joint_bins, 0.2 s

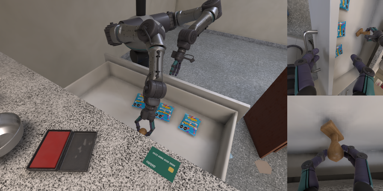R joints 111 -16 -37 77 26 -28 -44, 449 -310 68, 24 -46 -86, 89 46 0, 24, tips 0 -18 95, 8 16 97, -8 18 96. L joints 117 22 67 113 97 38 22, 316 -45 153, 20 -52 -83, 30 -77 56, 61, tips 0 36 97, 8 -36 97, -8 -36 97. Torso joints 220. Camera 677 -477 545, -57 42 -71, 58 82 1

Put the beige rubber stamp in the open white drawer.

125 128 128 127 128 130 129 27 128 128 128 128 128 128 128 128 128 128 128 128 128 128 128 128 187 128 128 128 128 128 128 128 128 128 128
